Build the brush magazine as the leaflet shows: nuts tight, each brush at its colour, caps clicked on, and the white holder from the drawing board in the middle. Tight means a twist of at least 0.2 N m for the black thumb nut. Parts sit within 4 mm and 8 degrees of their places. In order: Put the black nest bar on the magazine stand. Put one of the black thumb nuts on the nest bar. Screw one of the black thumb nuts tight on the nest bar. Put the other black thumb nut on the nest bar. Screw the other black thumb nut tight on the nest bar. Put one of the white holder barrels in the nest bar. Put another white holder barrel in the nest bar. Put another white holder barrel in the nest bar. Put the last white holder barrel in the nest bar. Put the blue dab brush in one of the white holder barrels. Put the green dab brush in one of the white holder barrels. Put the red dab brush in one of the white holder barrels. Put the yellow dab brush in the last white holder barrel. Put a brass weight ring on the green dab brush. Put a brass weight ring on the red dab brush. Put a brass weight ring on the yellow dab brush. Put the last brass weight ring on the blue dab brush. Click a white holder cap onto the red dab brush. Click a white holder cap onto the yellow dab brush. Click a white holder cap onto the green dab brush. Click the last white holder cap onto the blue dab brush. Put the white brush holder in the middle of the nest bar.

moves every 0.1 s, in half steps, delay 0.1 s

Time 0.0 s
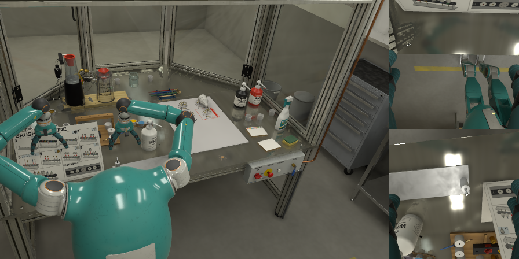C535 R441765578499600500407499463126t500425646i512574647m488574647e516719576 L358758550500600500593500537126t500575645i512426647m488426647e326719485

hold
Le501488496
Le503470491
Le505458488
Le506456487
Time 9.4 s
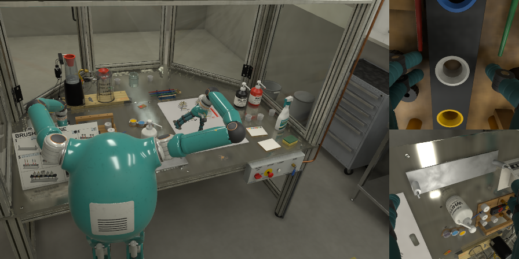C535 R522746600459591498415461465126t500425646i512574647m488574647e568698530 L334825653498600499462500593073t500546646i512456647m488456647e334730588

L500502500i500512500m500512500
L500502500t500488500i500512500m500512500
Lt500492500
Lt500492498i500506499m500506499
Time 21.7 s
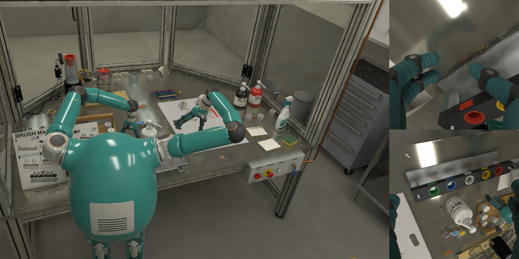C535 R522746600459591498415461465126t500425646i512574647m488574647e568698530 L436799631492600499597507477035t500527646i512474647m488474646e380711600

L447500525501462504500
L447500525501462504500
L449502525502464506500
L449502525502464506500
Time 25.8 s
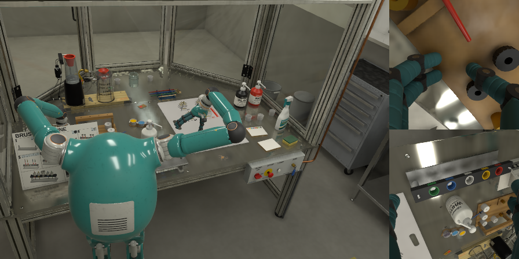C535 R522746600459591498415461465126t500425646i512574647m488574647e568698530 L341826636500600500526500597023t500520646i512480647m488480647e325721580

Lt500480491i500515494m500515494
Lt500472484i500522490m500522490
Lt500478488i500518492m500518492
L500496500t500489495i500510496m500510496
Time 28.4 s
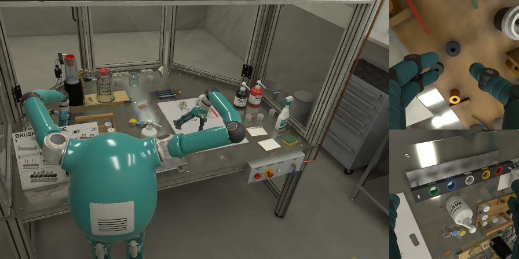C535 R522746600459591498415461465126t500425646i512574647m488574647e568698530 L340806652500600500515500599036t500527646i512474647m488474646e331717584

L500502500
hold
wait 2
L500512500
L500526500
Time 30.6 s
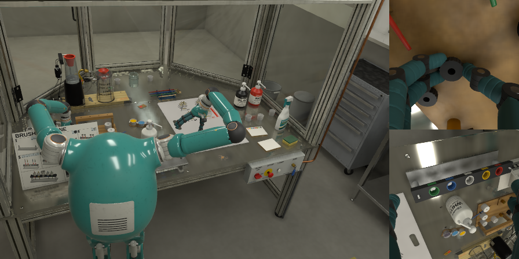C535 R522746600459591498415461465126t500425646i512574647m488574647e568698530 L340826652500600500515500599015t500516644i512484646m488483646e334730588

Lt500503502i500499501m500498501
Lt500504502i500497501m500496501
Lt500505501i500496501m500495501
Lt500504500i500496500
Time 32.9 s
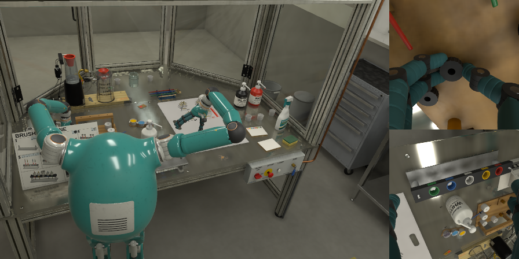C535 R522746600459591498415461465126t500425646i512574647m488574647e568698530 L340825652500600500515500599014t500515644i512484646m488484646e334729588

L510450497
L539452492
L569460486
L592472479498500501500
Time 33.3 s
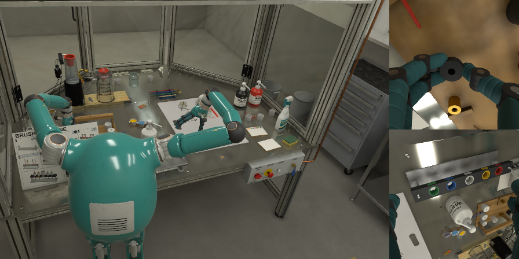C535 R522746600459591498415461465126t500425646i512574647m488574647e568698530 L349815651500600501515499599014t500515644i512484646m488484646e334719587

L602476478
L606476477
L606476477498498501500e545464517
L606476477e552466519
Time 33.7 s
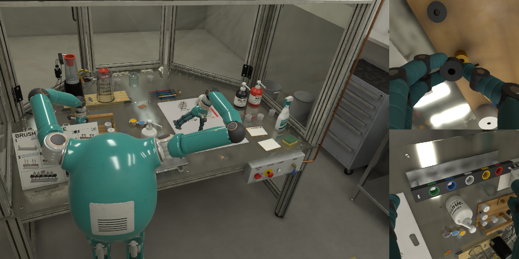C535 R522746600459591498415461465126t500425646i512574647m488574647e568698530 L371809646499600500514500599014t500515644i512484646m488484646e342711590

L606476477
L607478479
L607478479
L606476477498498501500
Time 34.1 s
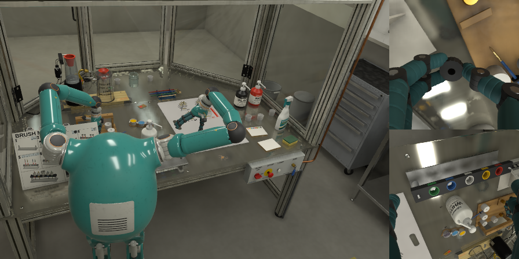C535 R522746600459591498415461465126t500425646i512574647m488574647e568698530 L395804641499600500514500599014t500515644i512484646m488484646e354706593

L603476475
L597478469
L589478457
L577478440500498500500
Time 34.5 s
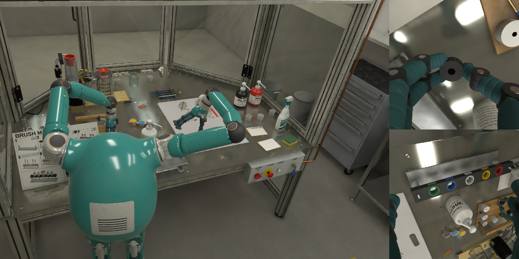C535 R522746600459591498415461465126t500425646i512574647m488574647e568698530 L416799634499600499513501599014t500515644i512484646m488484646e367701595

L564480423e539454485
L552480412501498497500
L546480406
L539484410
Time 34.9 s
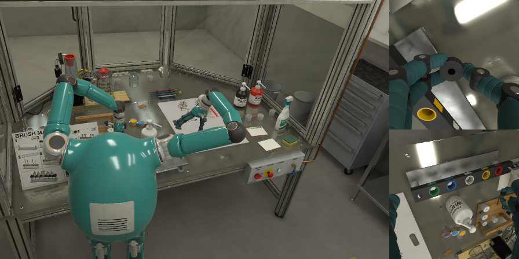C535 R522746600459591498415461465126t500425646i512574647m488574647e568698530 L428795618500600501511499599014t500515644i512484646m488484646e373693592

L535486424499498498500
L525490446
L515494468
L506496486498500501500
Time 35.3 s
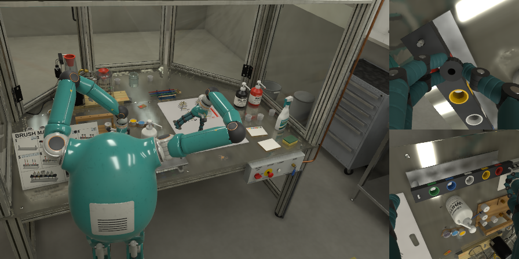C535 R522746600459591498415461465126t500425646i512574647m488574647e568698530 L434792603501600501510499599014t500515644i512484646m488484646e379686588

Lt500472485i500525488m500525488
L500500500
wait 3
L501500502
hold
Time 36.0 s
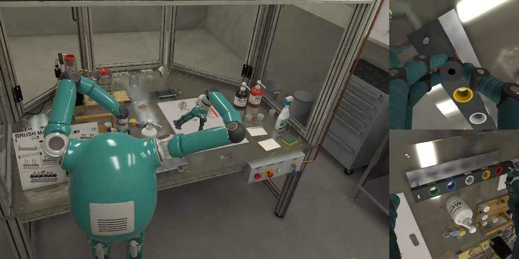C535 R522746600459591498415461465126t500425646i512574647m488574647e568698530 L435792602500600500510500599014t500516644i512484646m488484646e379685588

hold
L502498499
hold
L500500500
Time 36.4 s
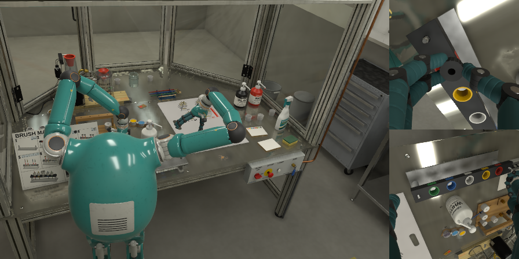C535 R522746600459591498415461465126t500425646i512574647m488574647e568698530 L435792602500600500510500599014t500516644i512484646m488484646e379685588

L497504497
L492506488
L484512478
L476518466
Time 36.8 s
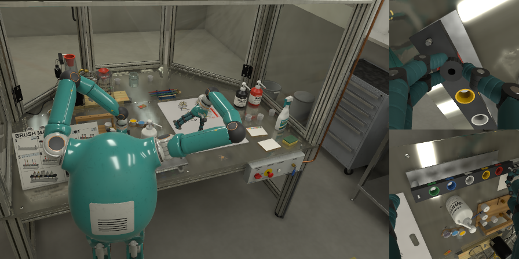C535 R522746600459591498415461465126t500425646i512574647m488574647e568698530 L433793600500600500510500599014t500516644i512484646m488484646e379685588

L474520464501500502500
L478520471
L487522479
L494520489
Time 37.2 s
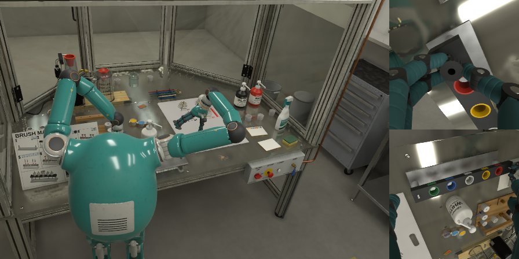C535 R522746600459591498415461465126t500425646i512574647m488574647e568698530 L429797594500600500510500599014t500516644i512484646m488484646e379683587

L497516499
L500512500
L500508500
L500506500
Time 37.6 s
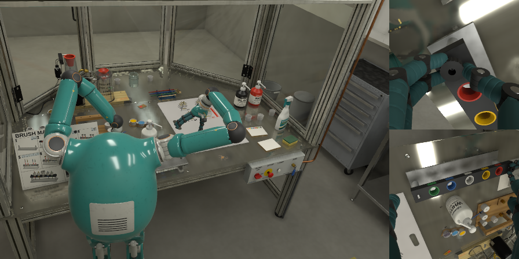C535 R522746600459591498415461465126t500425646i512574647m488574647e568698530 L429800593500600500510500599014t500516644i512485646m488485646e381684588

hold
hold
L500506500500544500500e495508506
L502506499500588500500
L502506499500606500500
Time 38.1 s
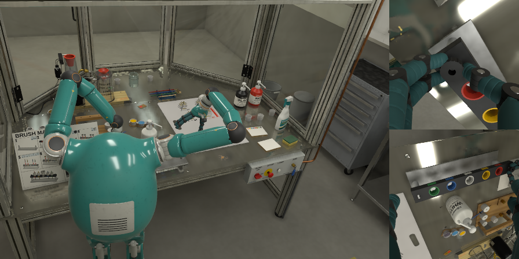C535 R522746600459591498415461465126t500425646i512574647m488574647e568698530 L429800593500600500541500591014t500516644i512485646m488485646e379686589

L502506499499608498500
L502506499499608498500e481524512
L502506499502608499500
L502506499502608499500
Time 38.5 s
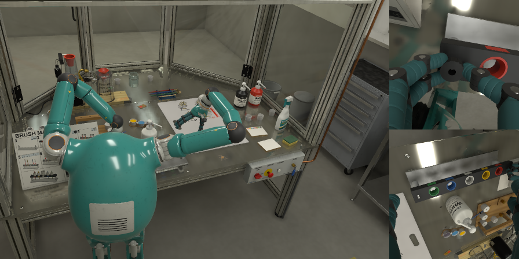C535 R522746600459591498415461465126t500425646i512574647m488574647e568698530 L429800593500600501594500534014t500516644i512485646m488485646e374691591

L502506499499608498500
L501506497499608498500e484520509
L501506497500608500500
L499506498500608500500
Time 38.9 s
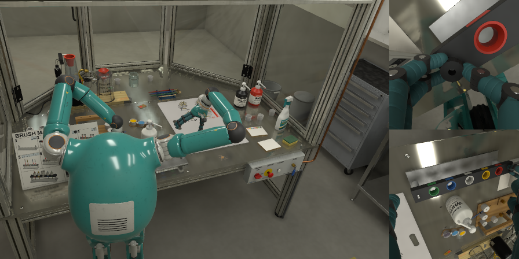C535 R522746600459591498415461465126t500425646i512574647m488574647e568698530 L429800592500600501590500457014t500516644i512485646m488485646e371695593

L499506498497608499500e485520507
L500506500497610499500
L500506500499610498500
L499506498499608498500e489516506
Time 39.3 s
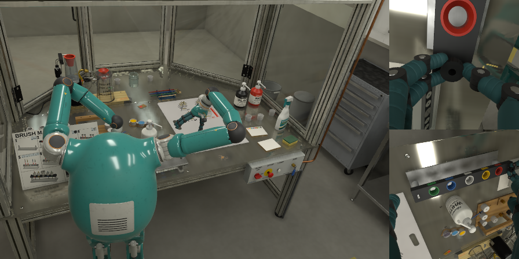C535 R522746600459591498415461465126t500425646i512574647m488574647e568698530 L429801592500600500531500405014t500516644i512485646m488485646e368699594

L500506500500608500500
L498504501500608500500
L498504501497608499500e489516506
L498506501498608501500
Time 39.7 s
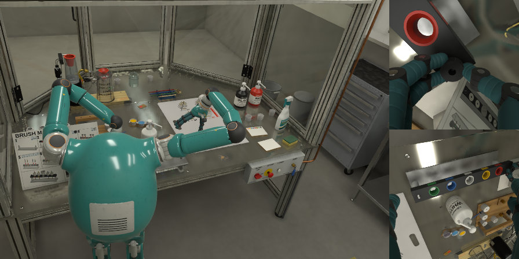C535 R522746600459591498415461465126t500425646i512574647m488574647e568698530 L428801592500600500453500412014t500516645i512485646m488485646e366701595

L498506501500608500500
L499504503500608500500e494514502
L499506503498602501500t500478490i500519492m500518493
L501506502498566501500t500492497i500507498m500506498
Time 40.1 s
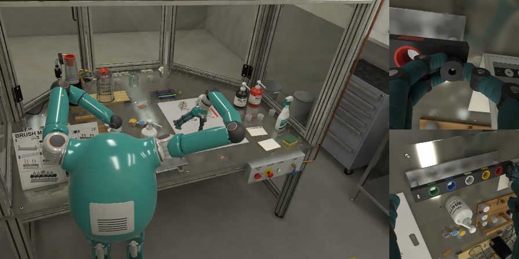C535 R522746600459591498415461465126t500425646i512574647m488574647e568698530 L428801592500600500407500462014t500516645i512485646m488485646e364703596

Lt500501500i500499500m500499500
L500506500500506500500t500502500i500498500m500498500
Lt500502500i500497500m500497500
Lt500503500i500496500m500496500
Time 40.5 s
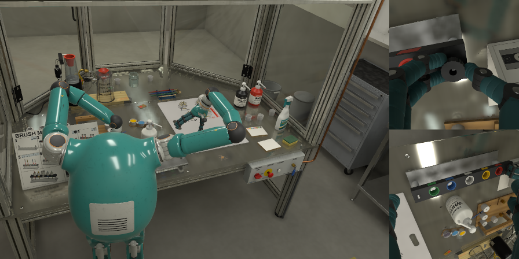C535 R522746600459591498415461465126t500425646i512574647m488574647e568698530 L428801592500600500402500481020t500519645i512483646m488483646e363705596

Lt500505500i500494500m500494500
Lt500505500m500494501
Li500496501m500496501
L500500500500476500500
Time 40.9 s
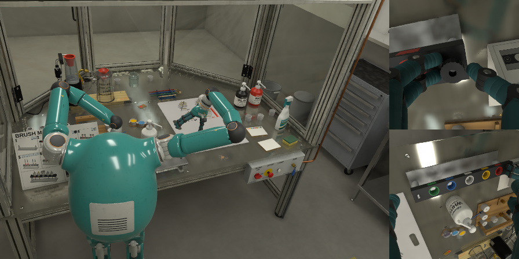C535 R522746600459591498415461465126t500425646i512574647m488574647e568698530 L428801592500600500402500481030t500524645i512477646m488477646e364705596

L499500498500430500500e508488498
L499500498501400502500
L502500499500392500500
L502500499500390500500e508488498
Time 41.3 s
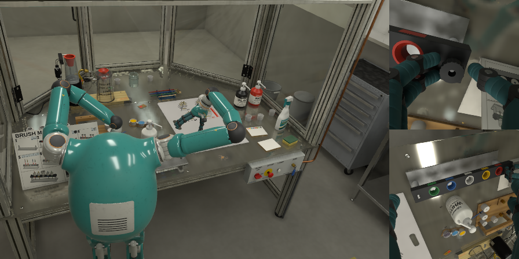C535 R522746600459591498415461465126t500425646i512574647m488574647e568698530 L428801592500600500433500426031t500525645i512476647m488476647e365703595

L502500499500388500500
L504500499500390500500e511486496
L502500499500390500500
L503500501500390500500e511486496
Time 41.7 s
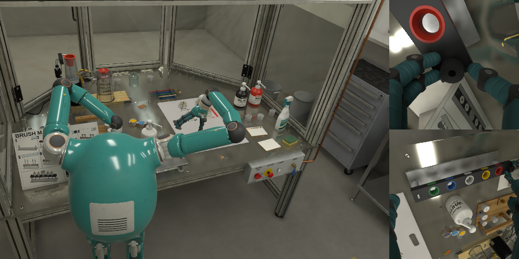C535 R522746600459591498415461465126t500425646i512574647m488574647e568698530 L429801592500600500499500400032t500525645i512476647m488476647e367701595

L503502501500390500500
L503500501500390500500e513484496
L501500502500388500500
L501500502500388500500e513482494
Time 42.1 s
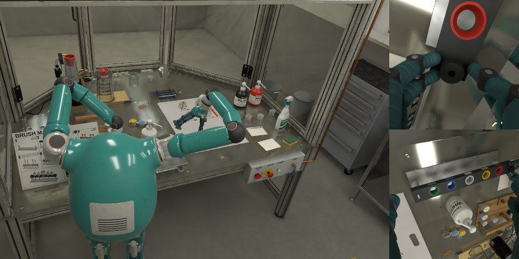C535 R522746600459591498415461465126t500425646i512574647m488574647e568698530 L429801592500600500580500440032t500525645i512476647m488476647e370697594

L501500502500390500500
L501500502500390500500
L501500502500390500500e518480490
L499500503500390500500
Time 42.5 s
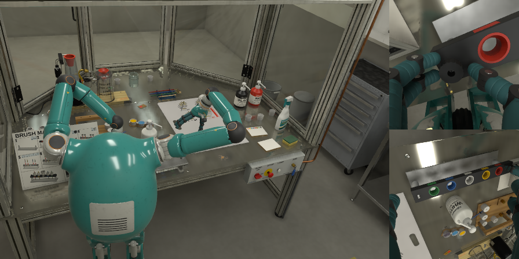C535 R522746600459591498415461465126t500425646i512574647m488574647e568698530 L429801593500600500598500519032t500525645i512476647m488476647e373693592

L499500503500390500500
L498502501500390500500e522478491
L498500501500390500500
L498500501500390500500
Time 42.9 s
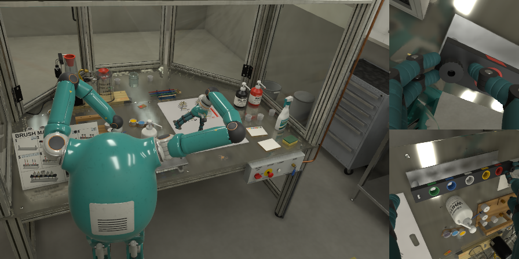C535 R522746600459591498415461465126t500425646i512574647m488574647e568698530 L429801593500600501552499585032t500525645i512476647m488476647e378688590

L498500501500390500500e531474484
L498500501500390500500
L497500499501390502500
L497500499500390500500
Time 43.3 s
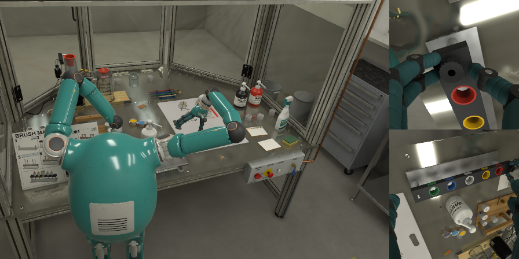C535 R522746600459591498415461465126t500425646i512574647m488574647e568698530 L428801593500600501472499596032t500525645i512476647m488476647e385682586

L497500499500390500500
L497500499498390501500t500492500i500505500m500505500
L499500498500390500500t500491500
L499500498500414500500t500496500i500505500m500505500
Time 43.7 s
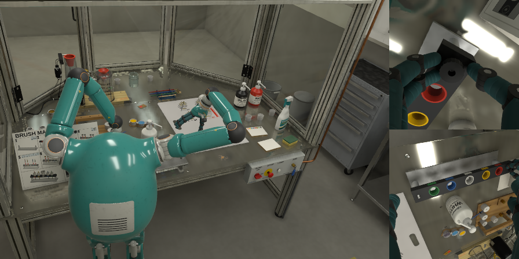C535 R522746600459591498415461465126t500425646i512574647m488574647e568698530 L428801593500600500410500544023t500520645i512479647m488479647e394677581

L499500498500458500500t500496500i500505500m500505500
L500500500500512500500t500499500i500501500m500501500
L501500502500568500500t500487496i500509497m500509497
L501500502500600500500t500477489i500517493m500517493
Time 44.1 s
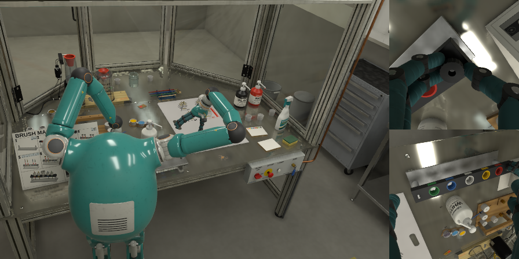C535 R522746600459591498415461465126t500425646i512574647m488574647e568698530 L428801593500600500408500539020t500518646i512481647m488482647e395676580

L501500502500610500500t500473486i500521491m500520491
L503500501500610500500t500477488i500518493m500518493
L503498501500610500500t500478489
L503498501500610500500t500479490i500517494
